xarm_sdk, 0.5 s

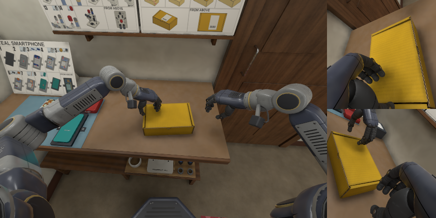R 444 -203 162, 15 15 -98, 66 72 21, 29, tips 15 25 125, 21 69 125, 4 69 125, -13 69 122, -27 72 110. L 501 61 104, -1 3 -100, -44 90 3, 51, tips 15 -14 124, 21 -80 126, 4 -80 125, -12 -81 122, -27 -82 110. Base. Head 0 50. Camera 111 -1 584, 64 0 -77, 0 -100 0
right.set_servo_cartesian([444.1, -202.7, 161.7, 167.8, 0.3, 137.7])
right.set_gripper_position(260)
right.move_thumb(15.0, 24.8, 124.6)
right.move_index(20.6, 69.3, 125.3)
right.move_middle(4.0, 69.2, 125.1)
right.move_ring(-12.8, 69.5, 121.6)
right.move_little(-27.4, 72.0, 109.7)
left.set_servo_cartesian([501.0, 61.1, 103.9, 178.1, 0.4, -154.1])
left.set_gripper_position(448)
left.move_thumb(14.8, -14.4, 124.4)
left.move_index(21.2, -80.4, 125.6)
left.move_middle(3.9, -79.5, 125.4)
left.move_ring(-12.4, -81.4, 122.0)
left.move_little(-27.5, -81.8, 110.5)
base.move(0.0, 0.0, 0.0)
head.move(-0.1, 49.9)

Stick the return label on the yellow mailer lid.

right.set_servo_cartesian([443.9, -202.0, 161.8, 167.8, 0.3, 137.7])
right.set_gripper_position(265)
right.move_thumb(15.1, 24.4, 124.7)
right.move_index(20.5, 69.6, 125.3)
right.move_middle(4.1, 69.4, 125.2)
right.move_little(-27.4, 71.9, 109.7)
left.set_servo_cartesian([486.6, 98.1, 141.5, 178.2, 0.3, -154.1])
left.set_gripper_position(248)
left.move_thumb(15.4, -24.1, 124.4)
left.move_index(21.2, -67.2, 125.7)
left.move_middle(3.9, -67.1, 125.5)
left.move_ring(-12.4, -66.6, 122.0)
left.move_little(-27.6, -70.7, 109.4)
